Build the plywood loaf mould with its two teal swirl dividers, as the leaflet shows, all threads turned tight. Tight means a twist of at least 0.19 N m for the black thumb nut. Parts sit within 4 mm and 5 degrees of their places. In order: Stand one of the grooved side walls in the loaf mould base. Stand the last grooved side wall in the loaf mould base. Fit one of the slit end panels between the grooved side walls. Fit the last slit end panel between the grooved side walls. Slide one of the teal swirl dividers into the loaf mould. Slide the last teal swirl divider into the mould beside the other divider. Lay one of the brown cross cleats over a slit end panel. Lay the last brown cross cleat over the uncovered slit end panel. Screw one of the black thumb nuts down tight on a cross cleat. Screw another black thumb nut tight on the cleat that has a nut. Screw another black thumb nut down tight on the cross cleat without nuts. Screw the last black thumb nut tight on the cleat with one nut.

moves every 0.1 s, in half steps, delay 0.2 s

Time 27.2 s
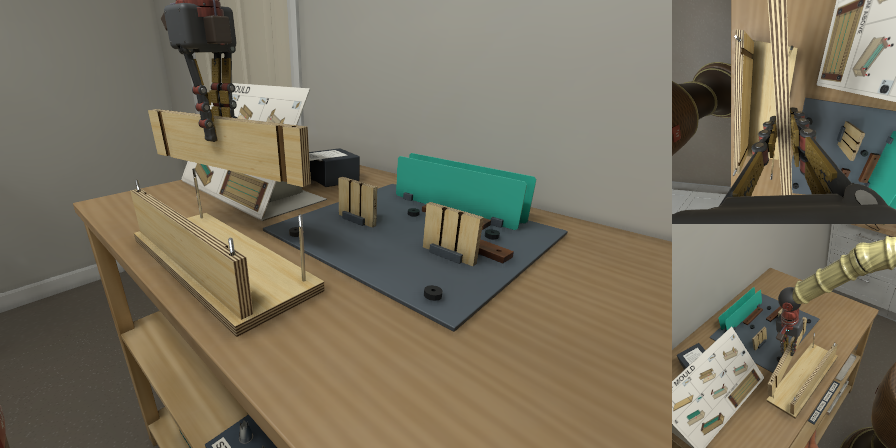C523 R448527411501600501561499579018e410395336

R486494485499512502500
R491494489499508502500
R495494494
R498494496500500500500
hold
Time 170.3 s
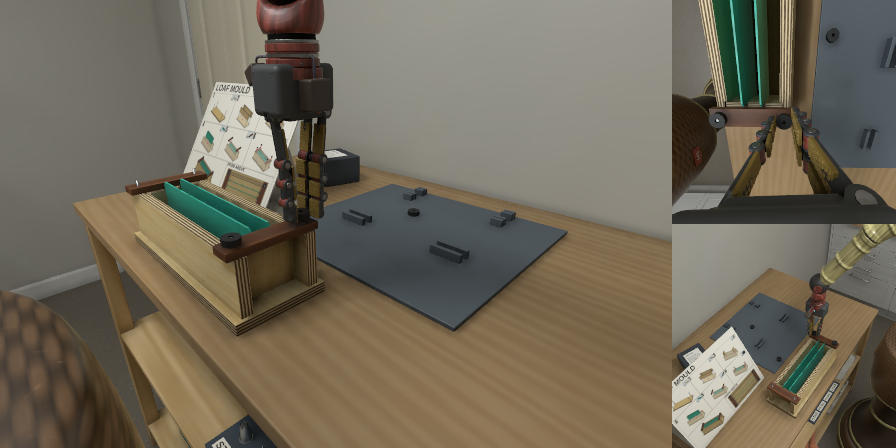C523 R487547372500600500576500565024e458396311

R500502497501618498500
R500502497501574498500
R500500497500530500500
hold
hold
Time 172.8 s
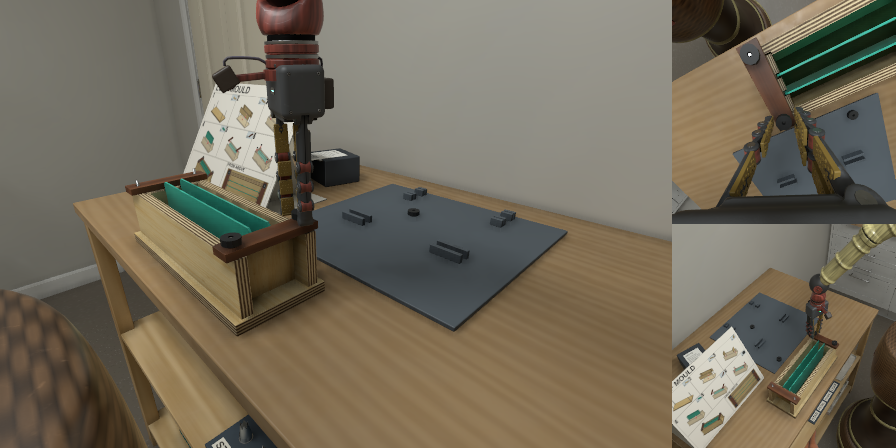C523 R487547372500600500454500589034e458396311

R500496497500378500500
R501498498500378500500
R500498497500378500500
R500496497501378498500
R501494496501378498500
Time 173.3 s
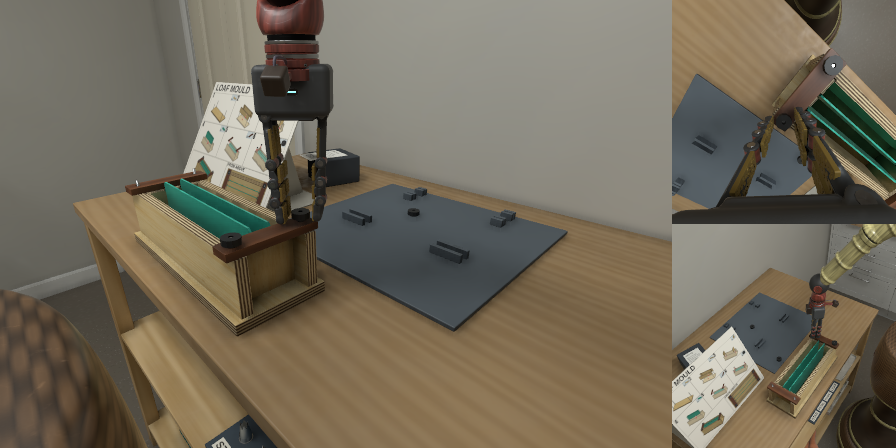C523 R487547372499600500400499497034e458396311

R501494496501376498500
R500496497500376500500
R500498497498378499500
R500498497500378497500
R500496497501378498500
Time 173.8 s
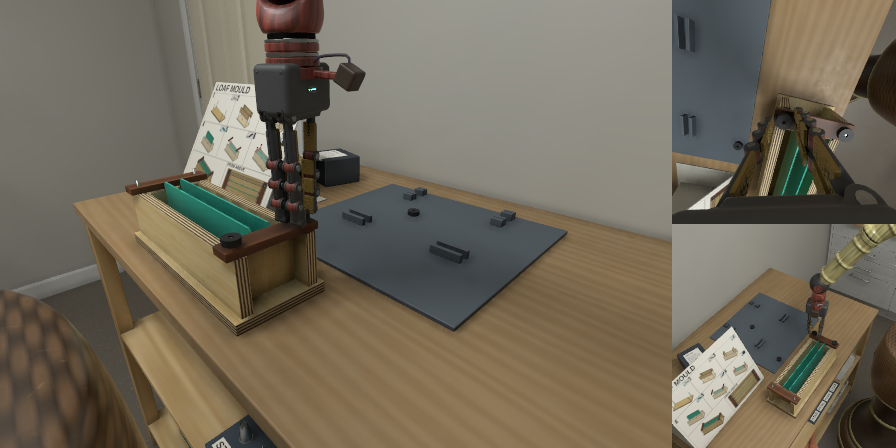C523 R487547372499600500459500409034e458396311

R500496497500378500500
R500496497500378500500
R500496497500384500500
R500496497500426500500
R500496497500472500500
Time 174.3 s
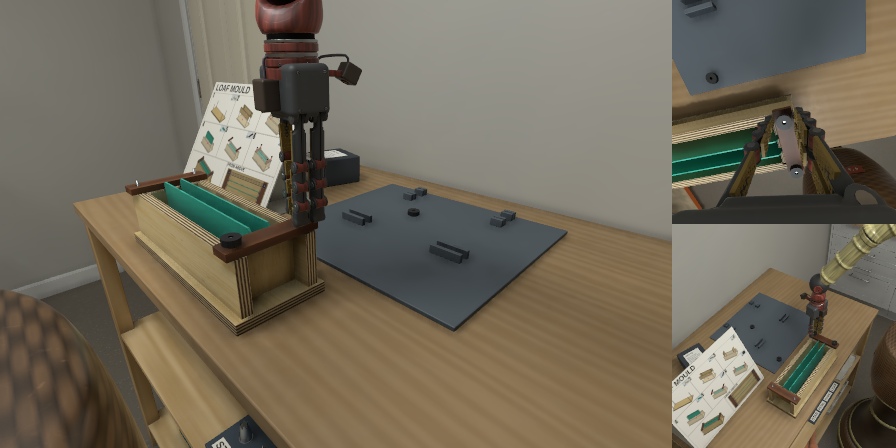C523 R487547372500600500563500423034e458396311

hold
hold
R500496497500502500466
hold
hold
hold
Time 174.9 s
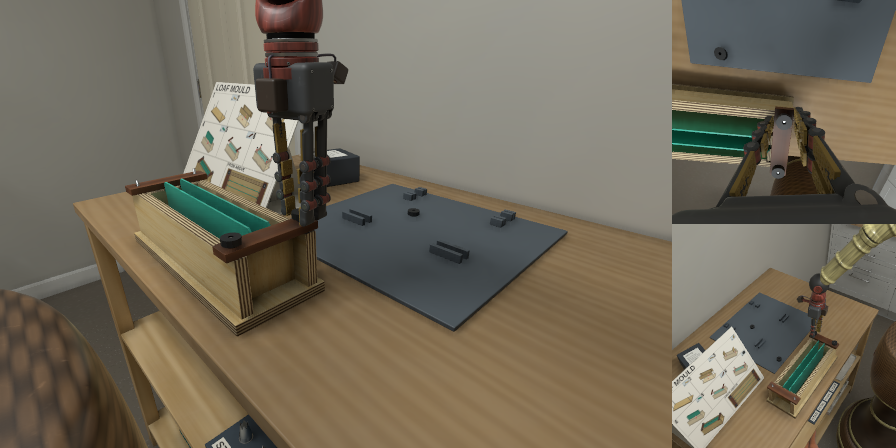C523 R487546372500600500579500438034e458396311

hold
hold
hold
hold
R500498497500508500500
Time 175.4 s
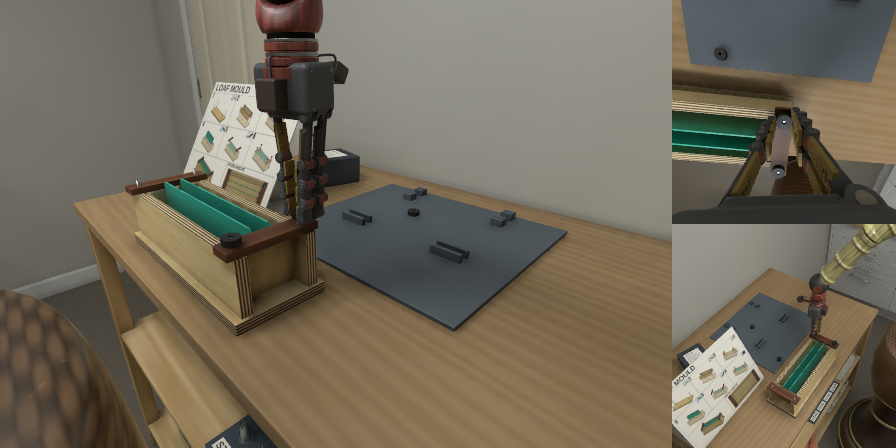C523 R487546372500600500579500438025e458396311

R500498497502550501500
R500498497502594501500
R500498497500618500500
R500498497500622500500
R500498497502624501500
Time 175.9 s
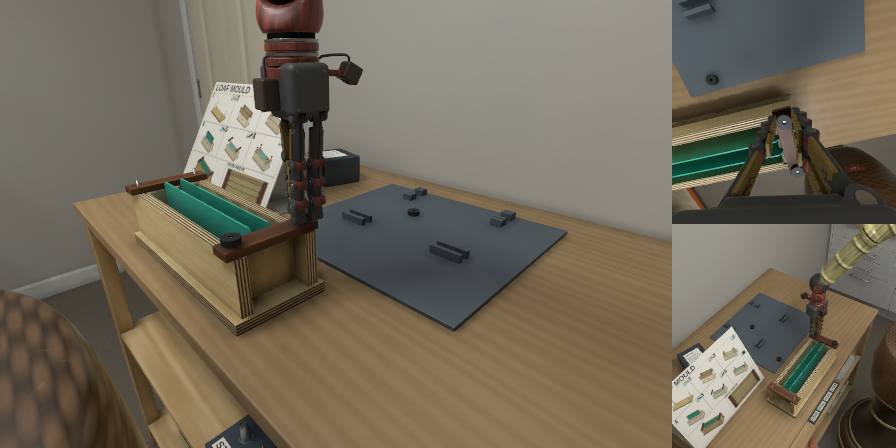C523 R487546372500600500544500410024e458396311

R500498497502624501500
R498498499500624500500
R498498499500624500500
R498498499502624501500
R498498499502624501500
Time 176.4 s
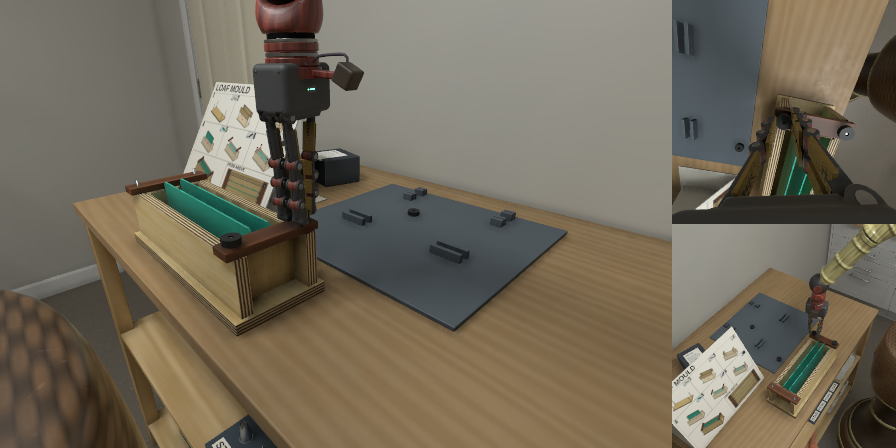C523 R487547372500600499438500422024e458396311

R498498499502624501500
R498498499502622501500
R498498499502622501500
R500498500502624501500
R500498500502624501500
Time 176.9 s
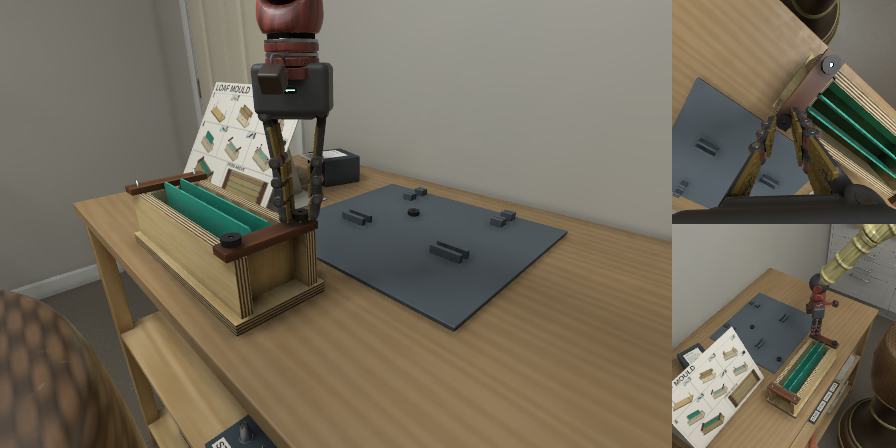C523 R487547372500600499402500522024e458396311

R500498500501624498500
R500498500501624498500
R501496498502624501500
R501496498502624501500
R501498498502624501500
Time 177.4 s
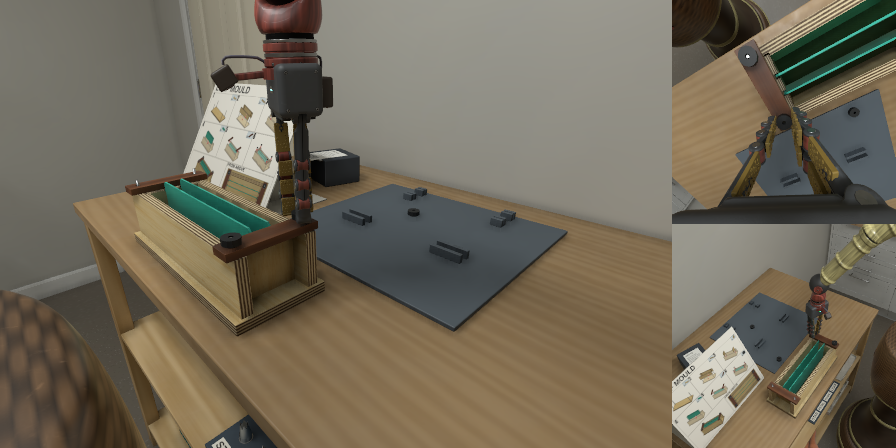C523 R487547372500600499478501598024e458396311

R501498498501624498500
R501498498501624498500
R501498498500622500500
R500498497502622501500
R500498497501624498500
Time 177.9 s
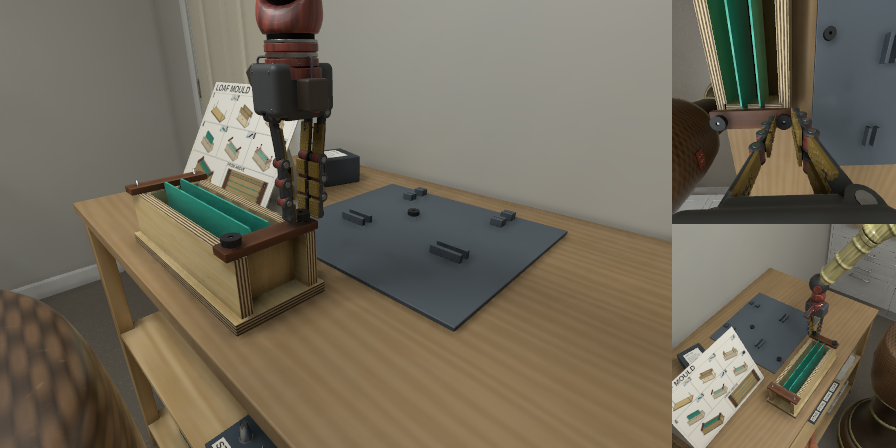C523 R487547372500600500579500561024e458396311

R500496497500616500500
R500496497500574500500
hold
hold
hold
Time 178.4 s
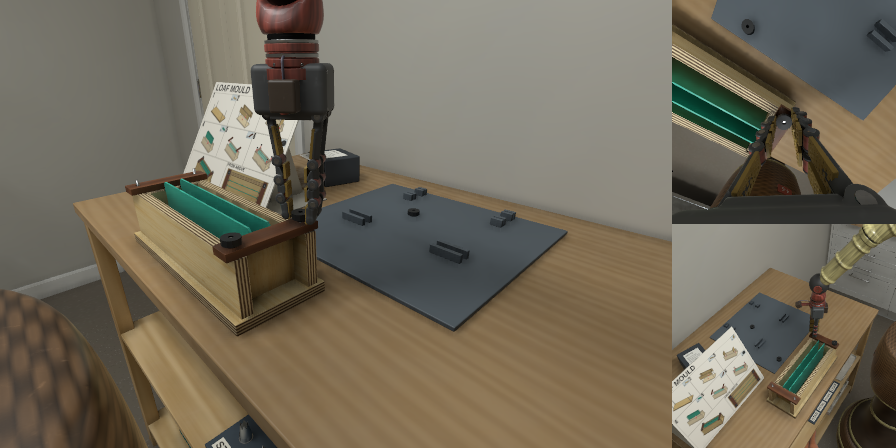C523 R487547372500600500598500478024e458396311

R500496497500500500510
hold
hold
hold
hold
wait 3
